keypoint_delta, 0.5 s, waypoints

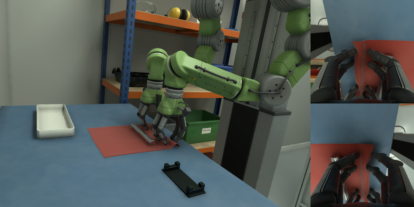R 12 292 834, 0 100 0, 89 0 46, 25, tips 18 -13 147, 18 29 147, -18 17 147, -18 -21 147. L 77 293 712, 0 100 0, -88 0 -47, 22, tips 18 18 146, 18 -21 146, -18 -30 147, -18 21 146. Base. Camera 308, 3 24 97, 99 -11 0

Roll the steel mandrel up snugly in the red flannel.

R493503498519499509481499489t500511500i500489499m500489500r500511500 L494502497516500506485500489t500490500i500508500m500506500r500491500 B500500500
